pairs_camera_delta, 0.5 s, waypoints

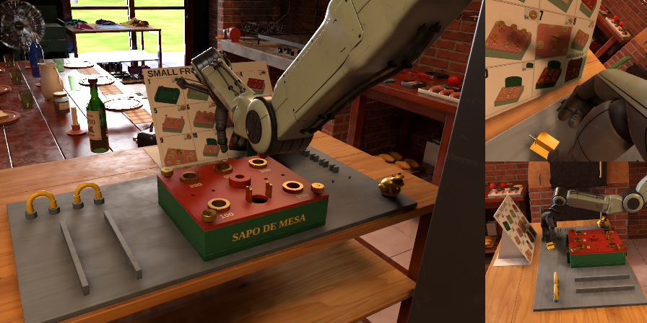R -31 -52 1205, -3 92 39, 57 -30 77, 44, tips 20 24 149, 31 88 150, 8 88 149, -14 48 80. Base. Camera 522, 3 -92 -39

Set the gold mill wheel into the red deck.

position x=+0 y=+22 z=+12 rotation rx=+0.7 ry=-0.1 rz=+0.0 grip=+1 thumb thumb_x=+0 thumb_y=+0 thumb_z=+0 middle middle_x=-1 middle_y=+1 middle_z=+0 ring ring_x=+0 ring_y=+0 ring_z=+0
